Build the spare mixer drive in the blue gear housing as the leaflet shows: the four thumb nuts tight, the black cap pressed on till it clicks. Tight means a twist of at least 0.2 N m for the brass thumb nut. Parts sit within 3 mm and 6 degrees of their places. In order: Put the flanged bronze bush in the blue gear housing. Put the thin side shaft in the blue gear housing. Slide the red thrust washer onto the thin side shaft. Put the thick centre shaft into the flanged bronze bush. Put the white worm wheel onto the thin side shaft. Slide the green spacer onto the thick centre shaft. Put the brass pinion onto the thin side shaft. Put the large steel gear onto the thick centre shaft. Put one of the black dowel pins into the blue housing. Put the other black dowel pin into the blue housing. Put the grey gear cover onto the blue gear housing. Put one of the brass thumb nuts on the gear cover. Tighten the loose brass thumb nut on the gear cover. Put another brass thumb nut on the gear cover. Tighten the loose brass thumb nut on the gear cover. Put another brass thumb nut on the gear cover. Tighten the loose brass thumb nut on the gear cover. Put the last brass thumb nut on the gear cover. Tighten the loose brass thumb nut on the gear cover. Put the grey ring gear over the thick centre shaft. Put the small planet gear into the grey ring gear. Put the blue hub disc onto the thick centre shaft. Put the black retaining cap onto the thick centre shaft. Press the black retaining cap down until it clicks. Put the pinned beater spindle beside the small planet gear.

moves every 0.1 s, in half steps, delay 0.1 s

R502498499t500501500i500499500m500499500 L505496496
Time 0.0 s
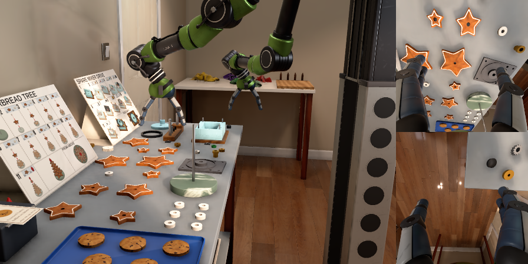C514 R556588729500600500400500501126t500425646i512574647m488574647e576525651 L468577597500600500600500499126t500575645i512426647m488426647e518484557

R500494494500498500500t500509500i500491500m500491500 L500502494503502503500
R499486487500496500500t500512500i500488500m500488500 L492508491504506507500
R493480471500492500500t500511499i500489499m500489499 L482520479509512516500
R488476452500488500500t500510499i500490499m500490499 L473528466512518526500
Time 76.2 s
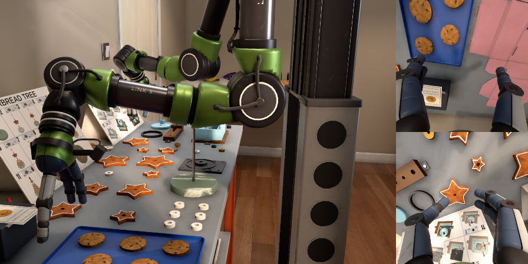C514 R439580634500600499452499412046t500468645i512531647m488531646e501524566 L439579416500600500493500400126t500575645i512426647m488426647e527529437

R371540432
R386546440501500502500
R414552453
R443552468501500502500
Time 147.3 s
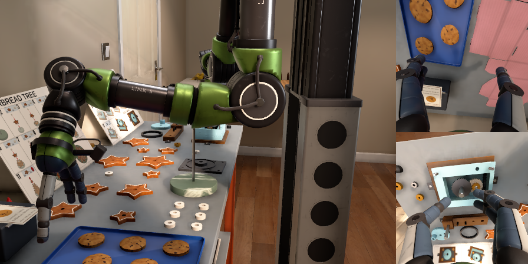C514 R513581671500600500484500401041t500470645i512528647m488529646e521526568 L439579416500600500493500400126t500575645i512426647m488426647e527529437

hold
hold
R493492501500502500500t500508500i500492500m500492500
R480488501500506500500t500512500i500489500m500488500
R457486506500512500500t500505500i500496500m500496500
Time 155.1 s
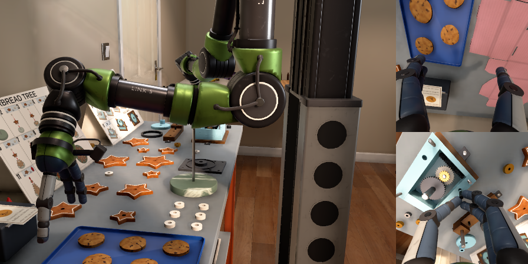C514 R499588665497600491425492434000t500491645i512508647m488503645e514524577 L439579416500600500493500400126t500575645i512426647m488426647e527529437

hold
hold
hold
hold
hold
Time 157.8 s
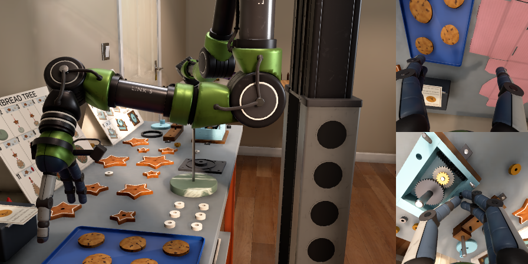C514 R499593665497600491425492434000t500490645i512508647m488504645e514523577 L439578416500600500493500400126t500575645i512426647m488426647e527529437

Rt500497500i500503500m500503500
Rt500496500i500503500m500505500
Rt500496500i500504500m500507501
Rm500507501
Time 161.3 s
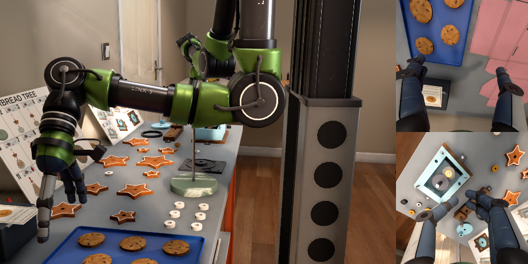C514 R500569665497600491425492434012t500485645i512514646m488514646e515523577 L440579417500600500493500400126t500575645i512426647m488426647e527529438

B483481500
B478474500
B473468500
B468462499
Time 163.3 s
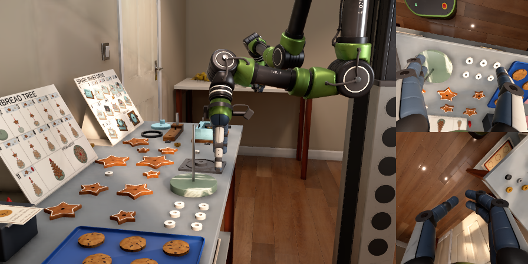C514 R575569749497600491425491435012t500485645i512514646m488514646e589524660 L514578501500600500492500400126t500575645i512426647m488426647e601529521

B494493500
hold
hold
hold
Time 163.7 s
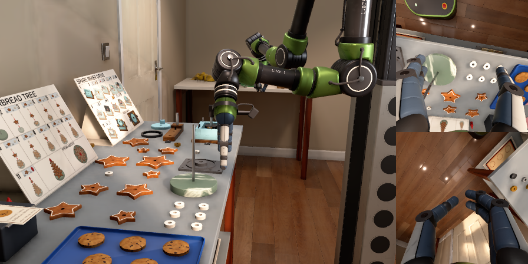C514 R578569752497600491425491435012t500485645i512514646m488514646e593524664 L517578504500600500492500400126t500575645i512426647m488426647e604529525

hold
hold
hold
hold
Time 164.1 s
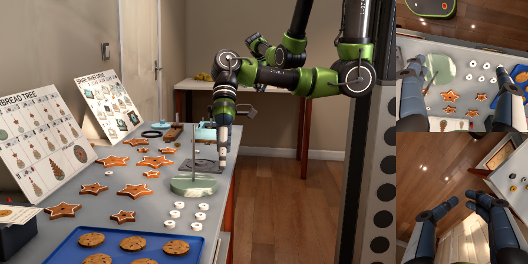C514 R578569752497600491425492435012t500485645i512514646m488514646e592523664 L517578504500600500492500400126t500575645i512426647m488426647e604529525

hold
hold
hold
hold
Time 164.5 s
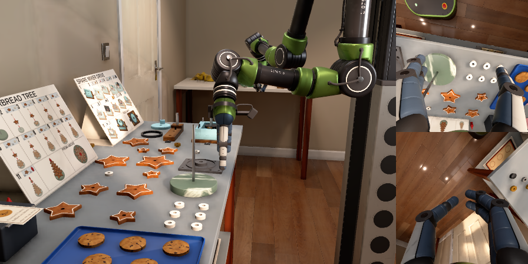C514 R578569752497600491425492435012t500485645i512514646m488514646e593523665 L517579504500600500492500400126t500575645i512426647m488426647e604529525

hold
R495490494500498500500t500497500i500503500m500503500
R484482488500494500500
R462476472500486500500i500502500
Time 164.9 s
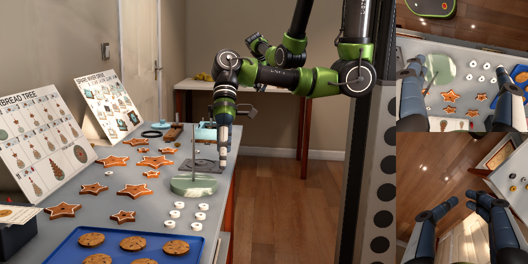C514 R577569752497600491425492434014t500484645i512516646m488515646e593523664 L517578504500600500492500400126t500575645i512426647m488426647e604529525

R441476456500480500500
R416478441503470500500
R397480431503460500500
R383484421503450500500
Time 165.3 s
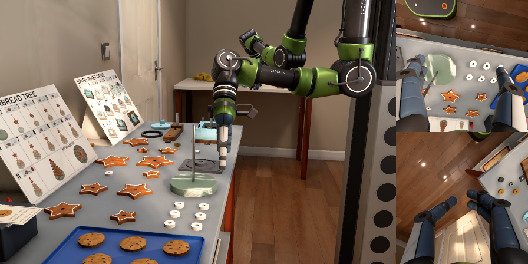C514 R567565746498600491434492426017t500482645i512517646m488517646e591524661 L517579504500600500492500400126t500575645i512426647m488426647e604529525

R375488415503442500500
R371494413503436500500
R370496412503432503500
R371498413503430503500
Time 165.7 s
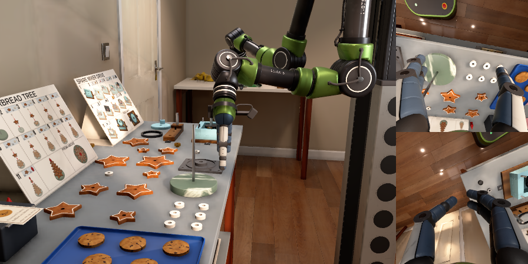C514 R547564732502600493461494408017t500482645i512517646m488517646e589526653 L517579504500600500492500400126t500575645i512426647m488426647e604529525

R371502413503428503500
R372504415503426503500
R372506415503426503500
R372508415501426504500
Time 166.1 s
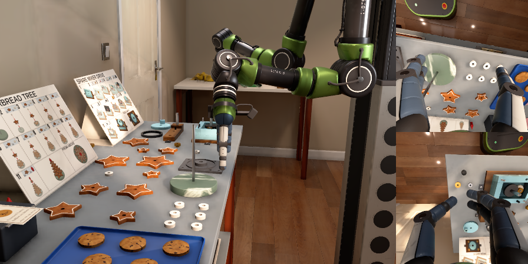C514 R528564720503600496495496400017t500482645i512517646m488517646e588527648 L517579504500600500492500400126t500575645i512426647m488426647e604529525

R371508416502426506500
R370512415502428506500
R370514415502430506500
R368520413500434506500
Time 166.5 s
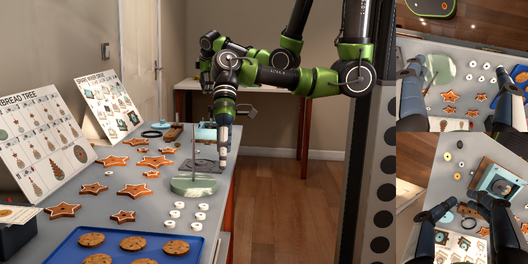C514 R505566705503600499540498408017t500482645i512517646m488517646e584526646 L517579504500600500492500400126t500575645i512426647m488426647e604529525

R370522415500438506500
R378530418500446506500
R389534427500454506500
R412540442498466504500
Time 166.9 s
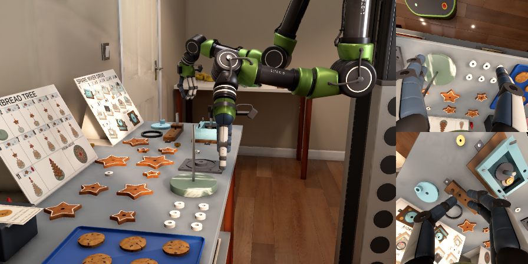C514 R484570692502600500568499427017t500482645i512517646m488517646e576524646 L517579504500600500492500400126t500575645i512426647m488426647e604529525

R438544459500476503500
R465540475500486503500
R484534488
R496524495
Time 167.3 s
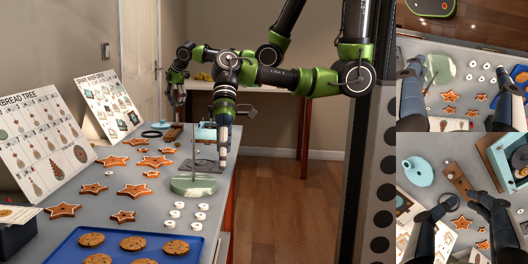C514 R473577685501600500578500437017t500482645i512517646m488517646e569522646 L517579504500600500492500400126t500575645i512426647m488426647e604529525

R500514500
hold
R501502502
hold
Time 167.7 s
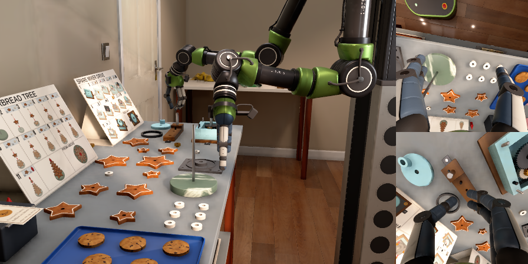C514 R473580685500600500578500437017t500482645i512517646m488517646e569522646 L517579504500600500492500400126t500575645i512426647m488426647e604529525

hold
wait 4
R503508500
R503520500
R501538502
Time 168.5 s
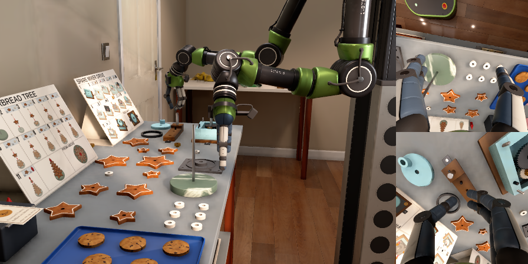C514 R473580685500600500578500437017t500482645i512517646m488517646e569522646 L517579504500600500492500400126t500575645i512426647m488426647e604529525

R501556502
R501570502
R503578500
R503574500
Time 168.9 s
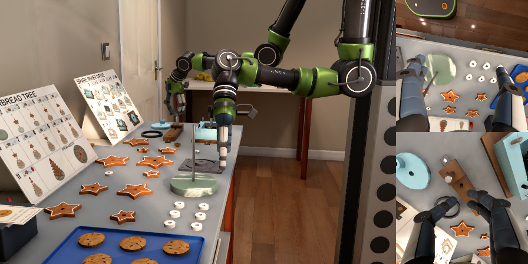C514 R473588685500600500578500437017t500482645i512517646m488517646e568522646 L517579504500600500492500400126t500575645i512426647m488426647e604529525

R503562500
R503548500
R503534497
R502520499
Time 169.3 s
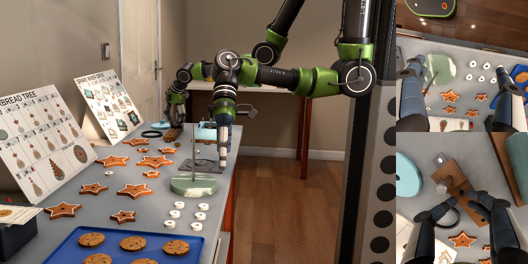C514 R473599685500600500578500437017t500482645i512517646m488517646e566521647 L517579504500600500492500400126t500575645i512426647m488426647e604529525

R502510499
hold
hold
hold
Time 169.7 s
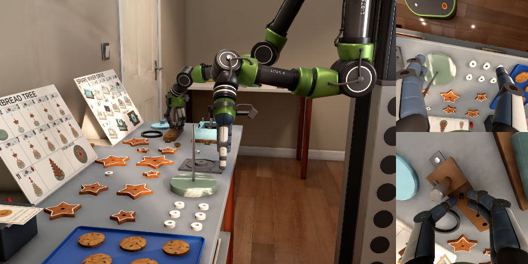C514 R473602685500600500578500437017t500482645i512517646m488517646e565520648 L517579504500600500492500400126t500575645i512426647m488426647e604529525

Rt500504500i500496500m500497500
Rm500496500
Rt500505500i500495500
Rt500505500i500495500m500496500
Rt500505500i500495500m500496500
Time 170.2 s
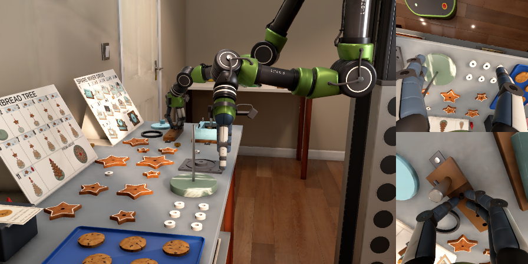C514 R473602685500600500578500437010t500486645i512513646m488514646e565520648 L517579504500600500492500400126t500575645i512426647m488426647e604529525

Rt500505500i500495500m500496500
Rt500505500i500495500m500496500
Rt500499500i500500499m500496501
Ri500500499m500496500
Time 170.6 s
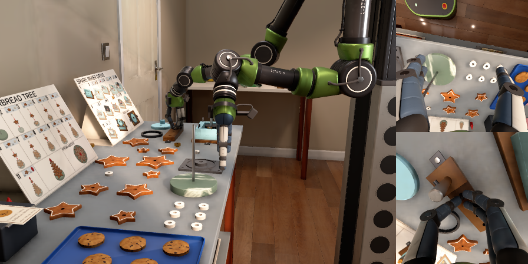C514 R473602685500600500578500437001t500491646i512510647m488509646e565520648 L517579504500600500492500400126t500575645i512426647m488426647e604529525

Rt500502499i500497499m500500499
Rt500507498i500495499m500499499
Rt500508497i500494498m500498498
Ri500494498m500498499
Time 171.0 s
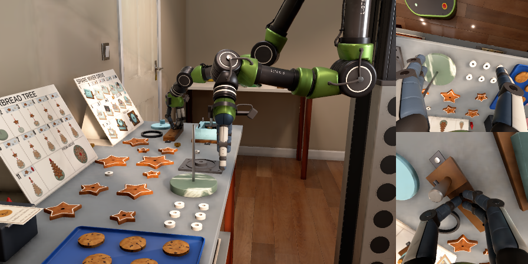C514 R473602685500600500578500437000t500492645i512510647m488507646e565520648 L517579504500600500492500400126t500575645i512426647m488426647e604529525

Rt500505498
R503494500
R503488500i500493497
R503482500
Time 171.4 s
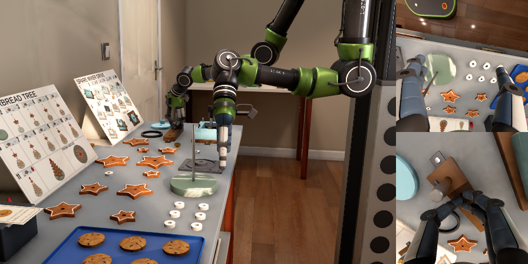C514 R473602685500600500578500437000t500492645i512510647m488505645e565520648 L517579504500600500492500400126t500575645i512426647m488426647e604529525

R502476499
R502470499
R502468499
R503466497
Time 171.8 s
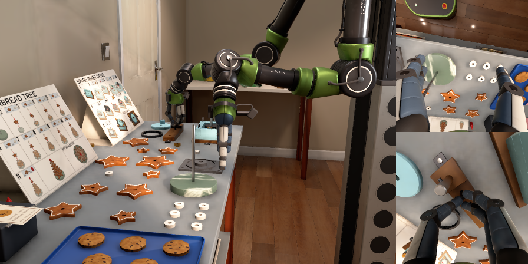C514 R473598685500600500578500437000t500493645i512510647m488505645e566521647 L517579504500600500492500400126t500575645i512426647m488426647e604529525

R503472497
R502478499
hold
hold
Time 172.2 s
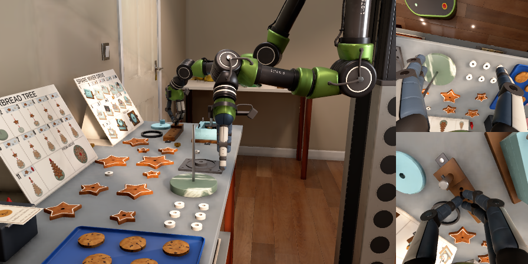C514 R473594685500600500578500437000t500493645i512510647m488505645e567521647 L517579504500600500492500400126t500575645i512426647m488426647e604529525

R503496500
hold
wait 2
R503486500500502500500
R506474498500506500500
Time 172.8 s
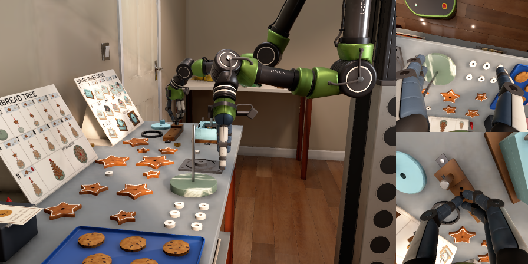C514 R473594685500600500578500437000t500493645i512510647m488505645e567521647 L517579504500600500492500400126t500575645i512426647m488426647e604529525

R516456491499512498500
R531444484500518497500
R554436471500528497500
R575436461499538496500
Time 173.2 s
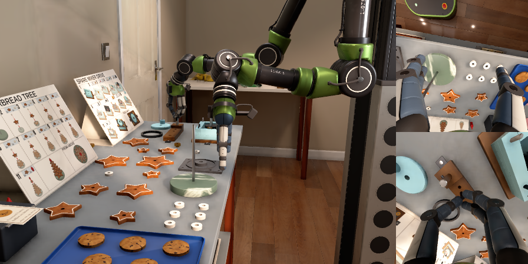C514 R475588684500600500574499433000t500493645i512510647m488505645e570522646 L517579504500600500492500400126t500575645i512426647m488426647e604529525

R595444451498548494500
R607454446498556494500
R614466442496560495500
R617478440495562494500
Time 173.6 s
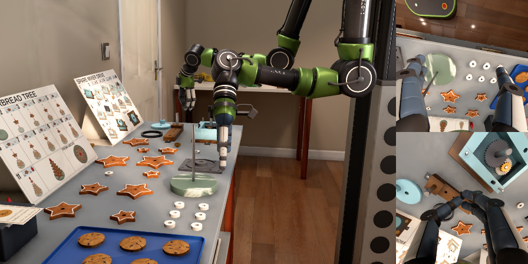C514 R488579677502600499556498418000t500493645i512510647m488505645e580526641 L517579504500600500492500400126t500575645i512426647m488426647e604529525

R619492439495562494500
R617506440495560494500
R610522444496552495500
R598538451496544495500
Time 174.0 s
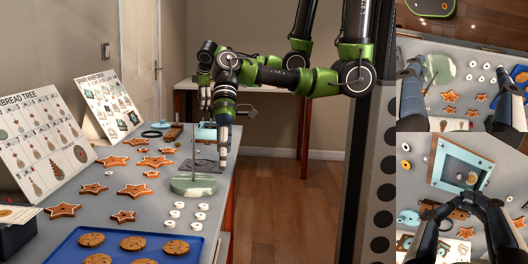C514 R507577668503600495526494403000t500493645i512510647m488505645e594528636 L517579504500600500492500400126t500575645i512426647m488426647e604529525

R572550464496532495500
R547554478497522497500
R525548489499514498500
R512536495
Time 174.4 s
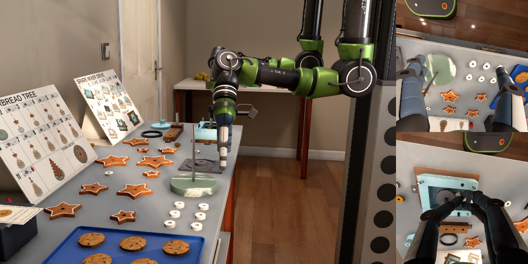C514 R520584661504600492505492400000t500493645i512510647m488505645e604529635 L517579504500600500492500400126t500575645i512426647m488426647e604529525

R504524499499502498500
R503512500
R503506500
hold
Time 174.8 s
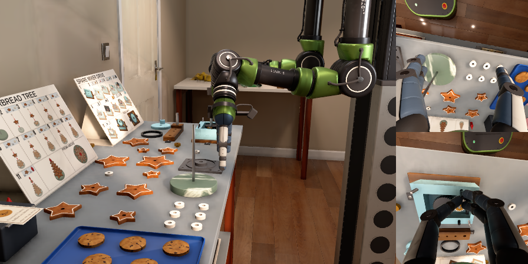C514 R521589661504600492502492400000t500493645i512510647m488505645e604529635 L517579504500600500492500400126t500575645i512426647m488426647e604529525

hold
hold
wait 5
R503498500501500502500
R503498500501500504500t500503499i500492497
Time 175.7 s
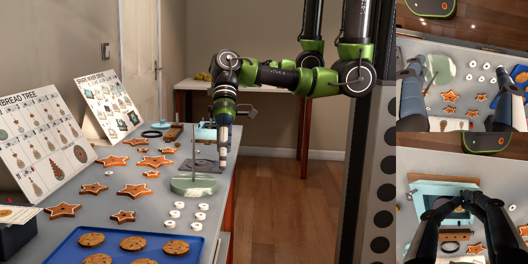C514 R521589661504600492502492400000t500493645i512510647m488505645e604529635 L517579504500600500492500400126t500575645i512426647m488426647e604529525

R503498500498500507500
R503498500496502511500
R503498500495502512500
R503498500495502512500
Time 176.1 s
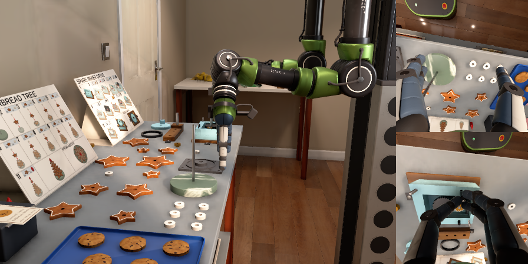C514 R521589661500600491502491400000t500492645i512509647m488505645e606529634 L517579504500600500492500400126t500575645i512426647m488426647e604529525

R503498500496500511500
R503500500
hold
hold
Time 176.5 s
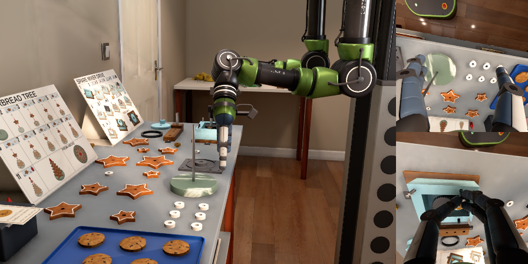C514 R521589661495599489502489401000t500492645i512509647m488505645e609528634 L517579504500600500492500400126t500575645i512426647m488426647e604529525

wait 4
R502502499
R502504499
R502506499
R502506499
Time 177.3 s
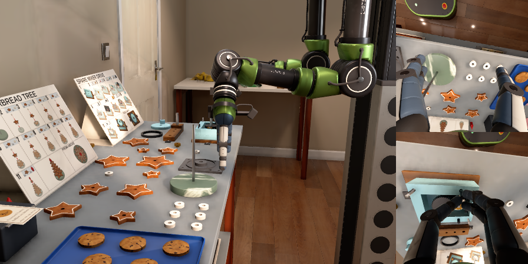C514 R521589661495599489503489401000t500492645i512509647m488505645e610528634 L517579504500600500492500400126t500575645i512426647m488426647e604529525

R502506499
R503506500
R503504500
R503504500
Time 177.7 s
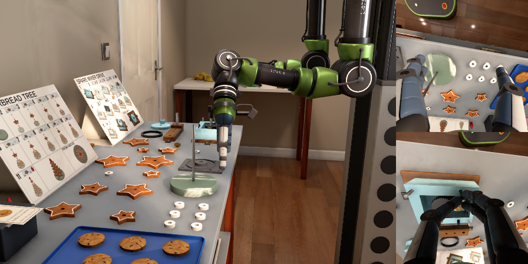C514 R521590660495599489503489401000t500492645i512509647m488505645e609528634 L517579504500600500492500400126t500575645i512426647m488426647e604529525

hold
hold
R503498500
R503494500
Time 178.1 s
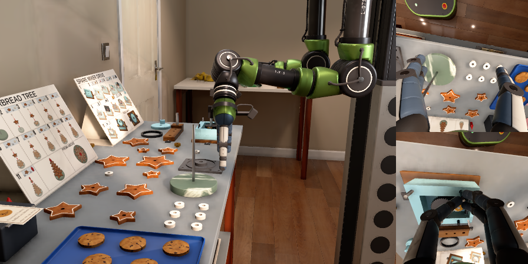C514 R521591660494599489503489401000t500492645i512509647m488505645e609528634 L517579504500600500492500400126t500575645i512426647m488426647e604529525

R503492500
R503490500
hold
R502494499
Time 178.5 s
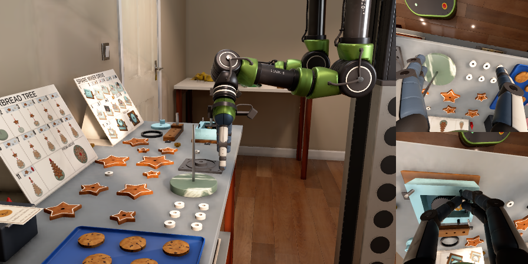C514 R521590660495599489502489401000t500492645i512509647m488505645e610528634 L517579504500600500492500400126t500575645i512426647m488426647e604529525

hold
hold
hold
hold
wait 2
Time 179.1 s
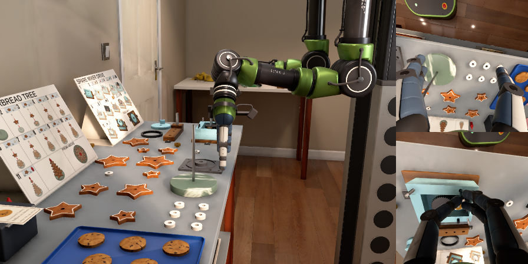C514 R521589660495599489502489401000t500492645i512509647m488505645e610528634 L517579504500600500492500400126t500575645i512426647m488426647e604529525

R501498502501500502500
R500500500503500503500
R500502500
R500504500
R501504502
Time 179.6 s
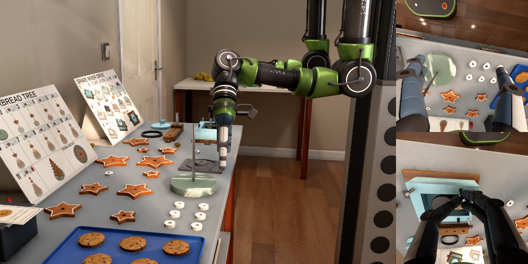C514 R521589660493599490503490401000t500492645i512509647m488505645e610528633 L517579504500600500492500400126t500575645i512426647m488426647e604529525

R503506500
R503506500
R503506500
hold
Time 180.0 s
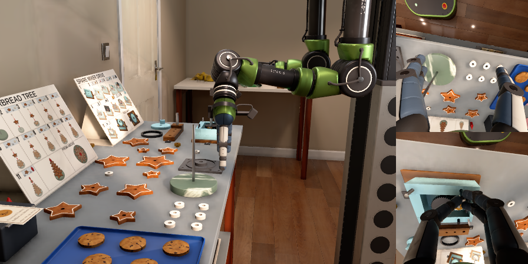C514 R521590660493599490503490401000t500492645i512509647m488505645e610528633 L517579504500600500492500400126t500575645i512426647m488426647e604529525

hold
hold
R500498500
R502494499
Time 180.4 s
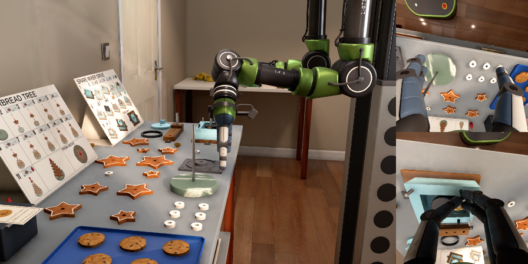C514 R521590660493599490503490401000t500492645i512509647m488505645e610528633 L517579504500600500492500400126t500575645i512426647m488426647e604529525

R503492500
R503490500501500502500
hold
hold
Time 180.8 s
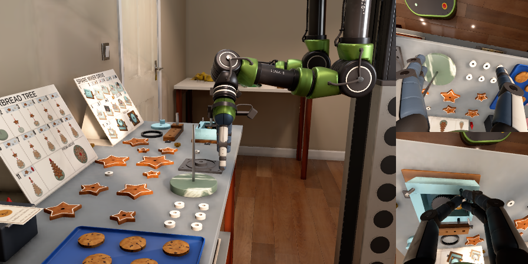C514 R521589660493599490503490400000t500492645i512509647m488505645e610528633 L517579504500600500492500400126t500575645i512426647m488426647e604529525

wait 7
R503498500
hold
hold
R506500500
R508502501502500499500
